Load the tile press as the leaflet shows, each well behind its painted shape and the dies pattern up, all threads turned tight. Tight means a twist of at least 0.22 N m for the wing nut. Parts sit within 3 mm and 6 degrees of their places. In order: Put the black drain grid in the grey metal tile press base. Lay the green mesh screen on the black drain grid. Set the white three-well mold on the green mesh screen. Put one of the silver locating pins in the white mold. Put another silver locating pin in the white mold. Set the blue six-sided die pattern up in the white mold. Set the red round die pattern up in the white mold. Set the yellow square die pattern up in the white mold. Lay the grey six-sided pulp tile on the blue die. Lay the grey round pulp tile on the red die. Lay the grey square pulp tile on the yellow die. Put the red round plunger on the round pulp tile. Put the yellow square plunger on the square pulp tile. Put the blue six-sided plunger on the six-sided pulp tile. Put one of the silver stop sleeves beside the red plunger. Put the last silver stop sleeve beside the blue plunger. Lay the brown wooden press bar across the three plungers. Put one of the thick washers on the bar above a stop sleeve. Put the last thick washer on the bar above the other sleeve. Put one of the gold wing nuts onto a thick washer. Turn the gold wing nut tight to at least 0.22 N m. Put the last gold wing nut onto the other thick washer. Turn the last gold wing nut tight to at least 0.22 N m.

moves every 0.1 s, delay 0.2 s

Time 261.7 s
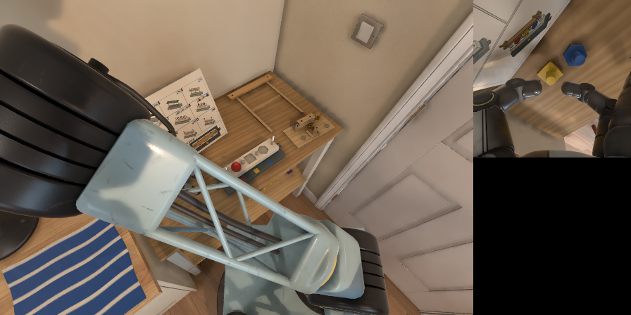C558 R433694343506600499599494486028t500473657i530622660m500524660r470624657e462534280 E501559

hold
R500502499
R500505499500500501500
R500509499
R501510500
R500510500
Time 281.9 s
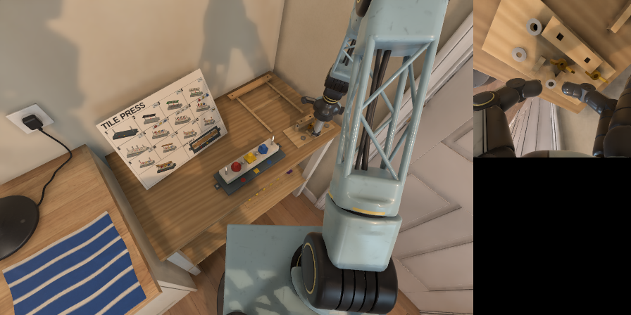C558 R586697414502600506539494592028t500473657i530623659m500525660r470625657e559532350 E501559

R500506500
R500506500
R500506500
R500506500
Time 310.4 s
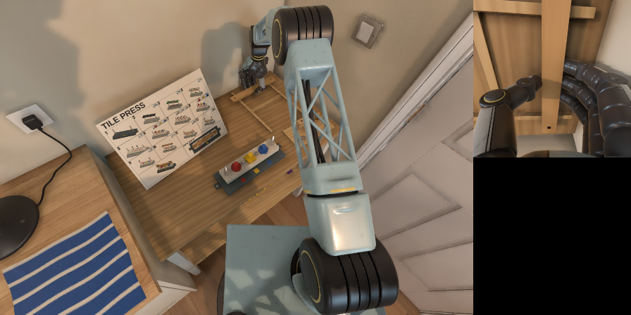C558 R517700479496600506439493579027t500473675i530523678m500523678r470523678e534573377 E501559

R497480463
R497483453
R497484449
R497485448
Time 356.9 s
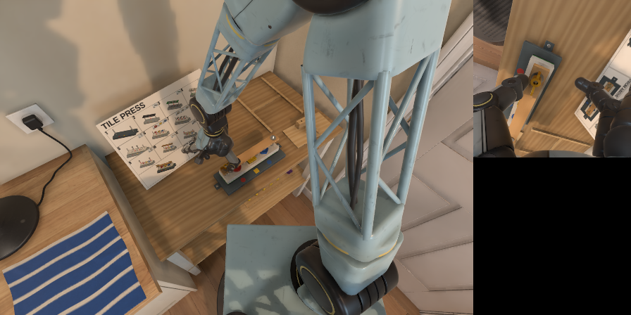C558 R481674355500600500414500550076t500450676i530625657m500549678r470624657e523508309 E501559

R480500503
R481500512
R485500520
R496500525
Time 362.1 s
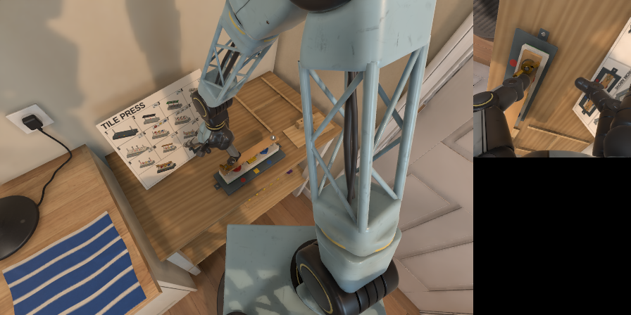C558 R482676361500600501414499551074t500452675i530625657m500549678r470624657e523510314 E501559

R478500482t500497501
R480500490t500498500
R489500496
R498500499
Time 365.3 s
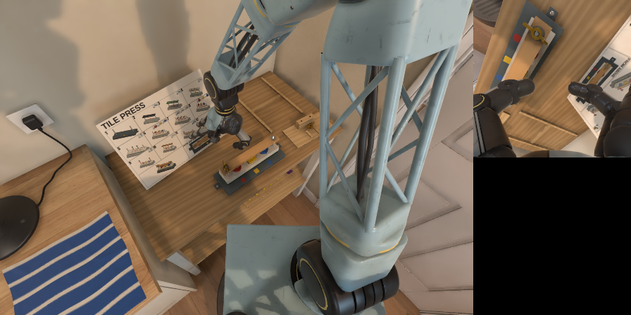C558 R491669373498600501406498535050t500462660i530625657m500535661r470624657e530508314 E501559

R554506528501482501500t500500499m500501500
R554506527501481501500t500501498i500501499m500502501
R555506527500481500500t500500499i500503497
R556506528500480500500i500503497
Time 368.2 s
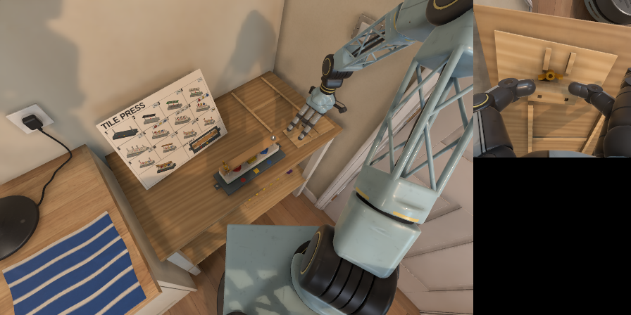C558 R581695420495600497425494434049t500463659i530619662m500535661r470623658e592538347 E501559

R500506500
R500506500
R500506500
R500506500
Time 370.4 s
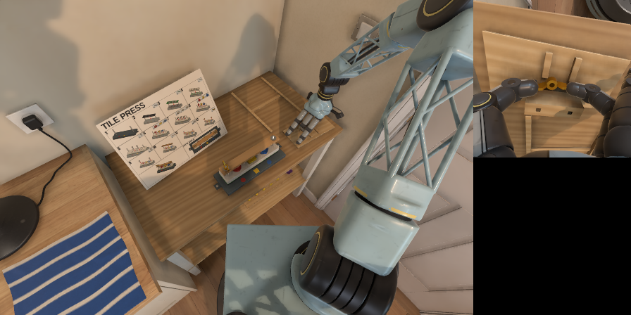C558 R581702420495600497425495434040t500468658i530620661m500531660r470619662e593543351 E501559

Ri500492506m500490497r500495503
Ri500492505r500499501
Ri500492505r500501499
R500499499i500492505
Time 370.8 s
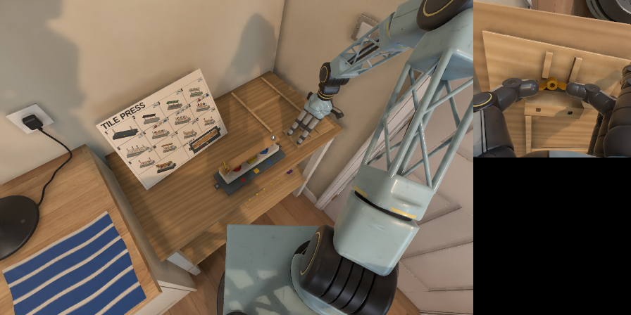C558 R581702420495600497425495434039t500468658i530612667m500531659r470606671e593543351 E501559

R500496499i500492505
R501491499
R501486499
R502482498
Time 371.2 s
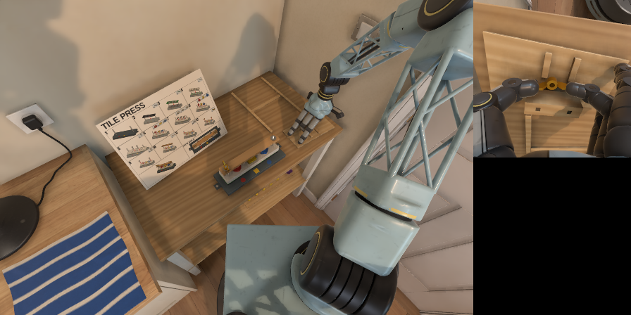C558 R581701420495600497425495434039t500468658i530602673m500531660r470603673e593542351 E501559

R502478498
R502481498
R501489499
hold
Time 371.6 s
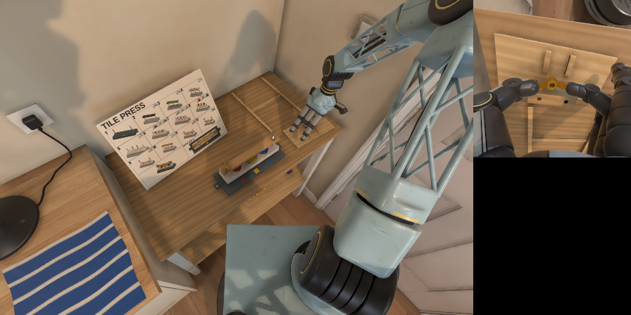C558 R582693419496600497425495434039t500468658i530600674m500531660r470603674e593537346 E501559

hold
hold
R496491498
R489482494
R476472486500499500500
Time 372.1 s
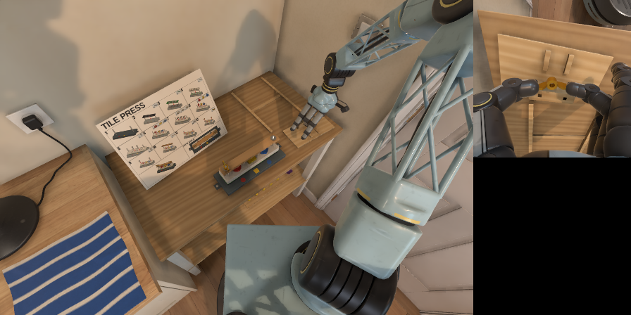C558 R582692419495600497425495434039t500468658i530600674m500531660r470603674e593536345 E501559

R464470478
R456468474499498500500
R452469471
R451472470499498500500
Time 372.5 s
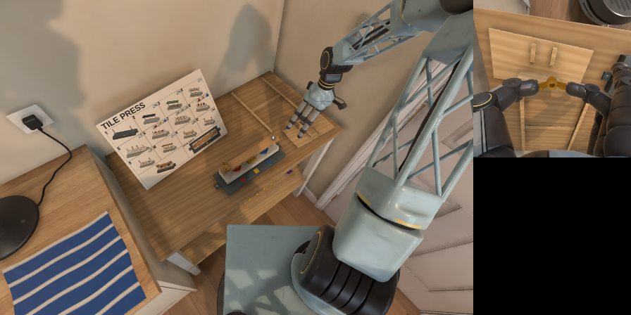C558 R571681413496600497426495433039t500468658i530600674m500531660r470603674e585525336 E501559

R449475470
R448479469499498500500
R448483469
R453493472499498501500
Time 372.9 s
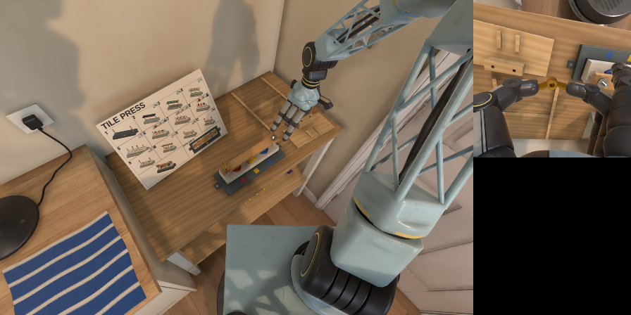C558 R551670400496600497427495432039t500468658i530600674m500531660r470603674e574515326 E501559

R461503477
R476513486
R489515493
R498511498
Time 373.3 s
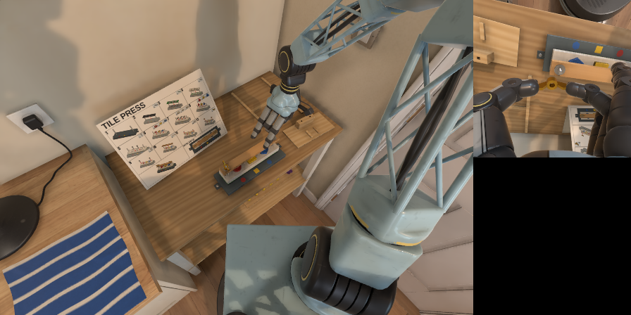C558 R535668390496600496429495430039t500468658i530600674m500531660r470603674e567512323 E501559

hold
R500500500
hold
hold
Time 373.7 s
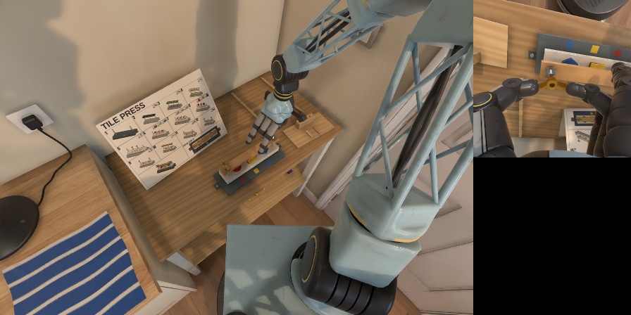C558 R532672388496600496429494430039t500468658i530600674m500531660r470603674e566513325 E501559

R501501500
R502502499
R503504498
R503504497
R502504498
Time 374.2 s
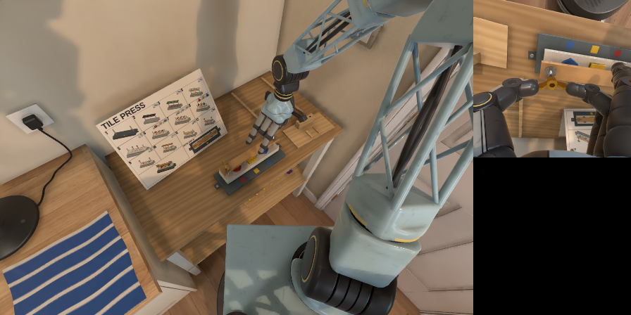C558 R533673388495600496429494430039t500468658i530600674m500531660r470603674e567514326 E501559

R501503499
R501504500
R500504500
R500505500
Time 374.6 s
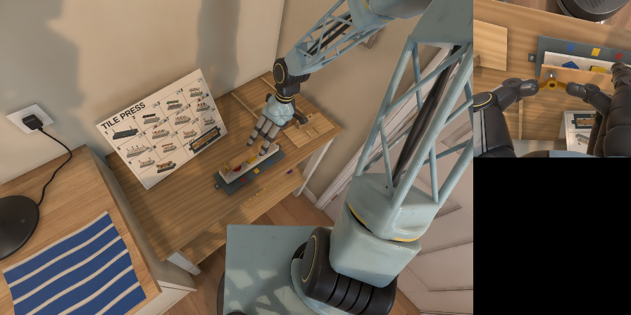C558 R534675388495600496429494430039t500468658i530600674m500531660r470603674e567514326 E501559

R500505500
R501506500
R501505500
R500503500501500500500
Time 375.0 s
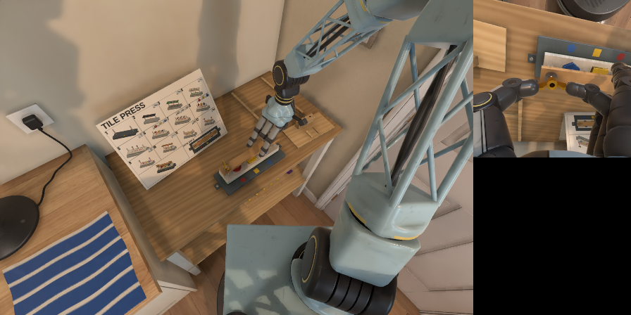C558 R534676388495600496429494430039t500468658i530600674m500531660r470603674e567515328 E501559

hold
hold
Rt500505498m500493498r500504497
Rt500502499m500497499r500502499
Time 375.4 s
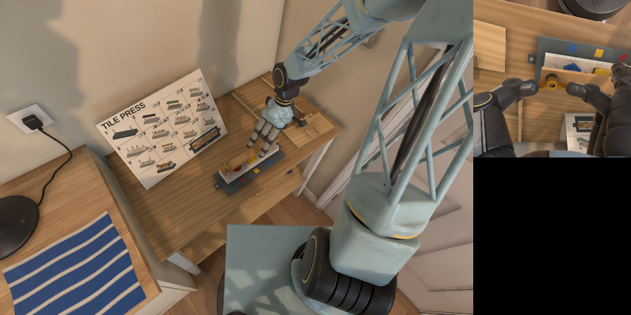C558 R534678388495600497429494430039t500468658i530600674m500531660r470603674e567515329 E501559

Rt500499500m500500501r500501500
Rm500501500
Rt500499500
Rt500499500m500501500r500499500
Rt500496501i500504497m500503502r500504498
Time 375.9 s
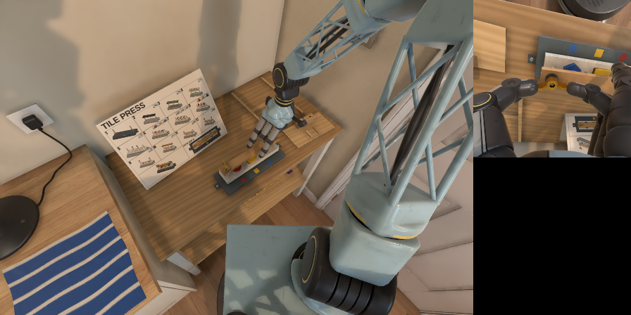C558 R534678388495600497429494430042t500467658i530600674m500532660r470602674e567515329 E501559

Rt500491507i500511493m500507508r500510493
Rt500486512i500515490m500510512r500515490
Rt500488515i500516489m500506513r500512491
Rt500490512i500514490m500509510r500512491
Ri500510492m500506506r500506495
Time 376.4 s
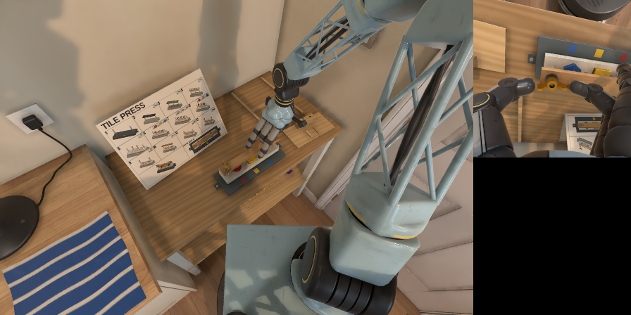C558 R534678388495600497429494430057t500459664i530609669m500540667r470611668e567515329 E501559

Rt500496503r500509492
Rt500499501m500503502r500505496
Rt500501499i500502498r500504496
Rt500502499i500501499m500503501
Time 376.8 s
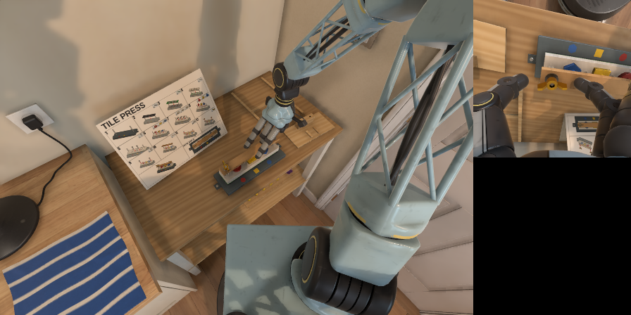C558 R534678388495600497429494430075t500448676i530623659m500547677r470621661e567515329 E501559

hold
Rm500504501
R500500499
R500498499501500499500
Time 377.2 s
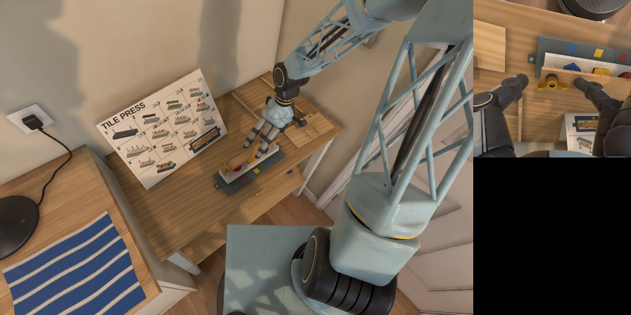C558 R534678388495600496429494430074t500449676i530624657m500547678r470624657e567515329 E501559

R500495499502500497500m500504501
R500492500503500496500m500501500
R499491498503500496500m500499499
R502494494m500498499
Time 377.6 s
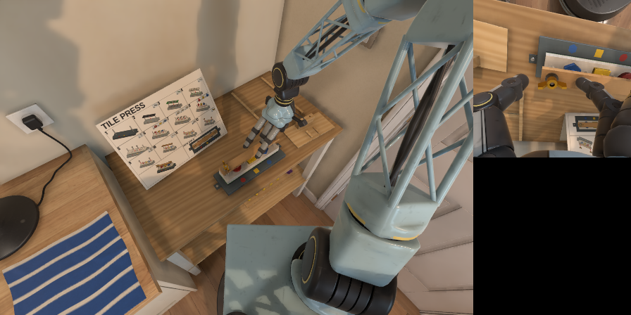C558 R534676388497600498429497430078t500449676i530624657m500551679r470625657e566514327 E501559

R504498488501500499500
R502500483
R498500479
R493499480
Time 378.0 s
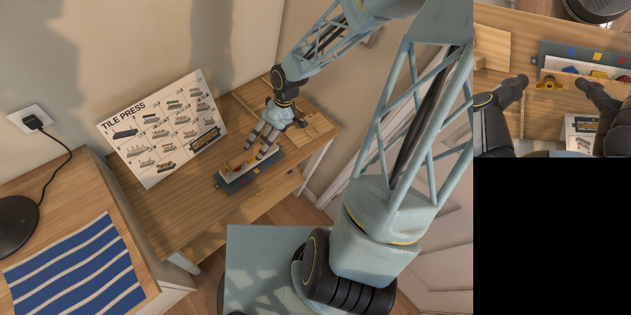C558 R535674384500600501429500430076t500449676i530624657m500549678r470625657e563512323 E501559

R490500483e489495492
R488500488
R487500491
R488500492
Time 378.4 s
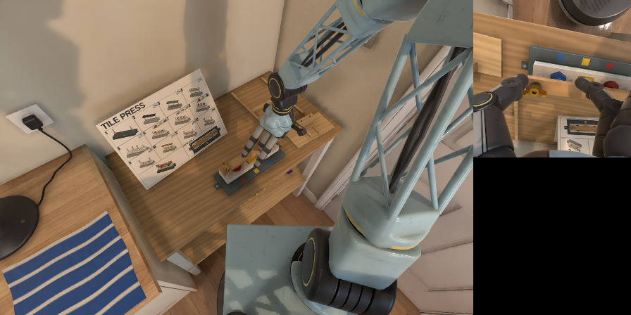C558 R532674377500600501429501430076t500449676i530624657m500549678r470625657e560509319 E501559

R487500492
R482500494
R479500500
R480500510
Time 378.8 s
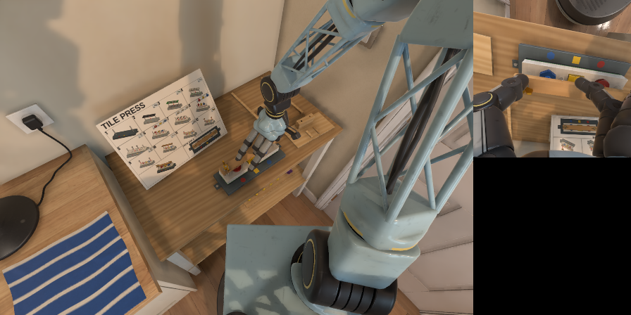C558 R526674374500600501429501430076t500449676i530624657m500549678r470625657e557508318 E501559

R484500519
R494500525
R505501527
R518501521
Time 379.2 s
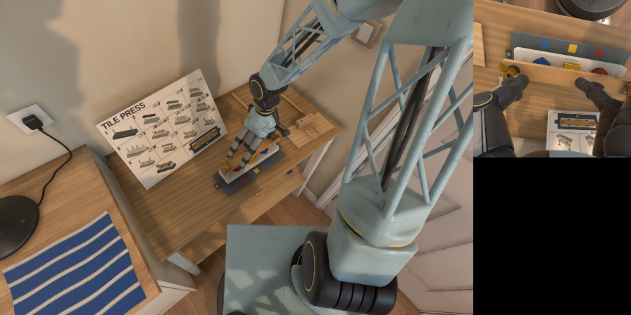C558 R519674379500600500428500430075t500450676i530624657m500549678r470625657e554510322 E501559

R525501511
R526500497
R523499486t500497501
R514500477
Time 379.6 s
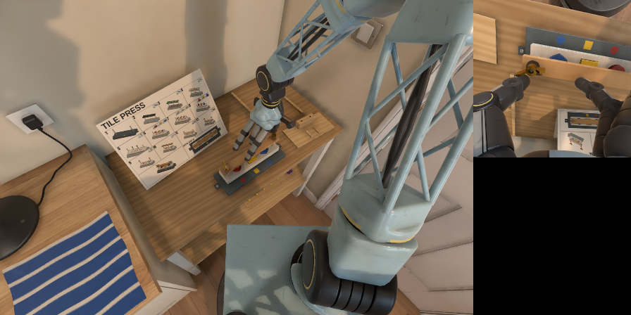C558 R526675385500600500429500430075t500451676i530624657m500549678r470625657e557512324 E501559

R503500474
R490500476
R480500482
R474500494t500502499
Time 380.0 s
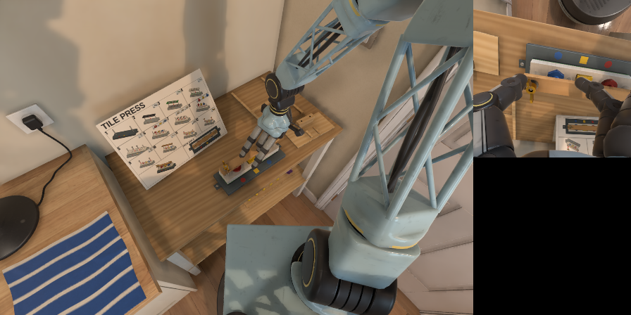C558 R530675376500600501429500430079t500447677i530624657m500549678r470625657e559509319 E501559

R474500506t500503499
R480500518t500504499
R488501525
R502501527
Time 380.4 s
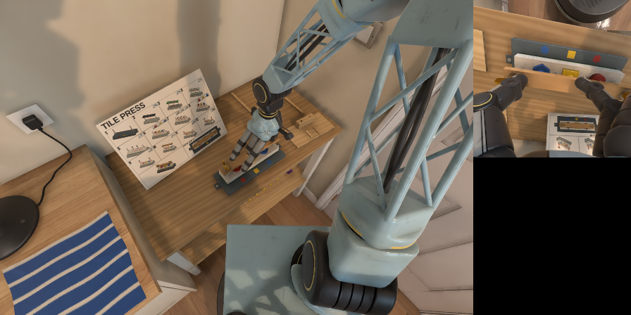C558 R521675375500600501428501430077t500448676i530624657m500549678r470625657e554509319 E501559

R514500524
R523500514
R526500503t500497500
R524500489t500497501
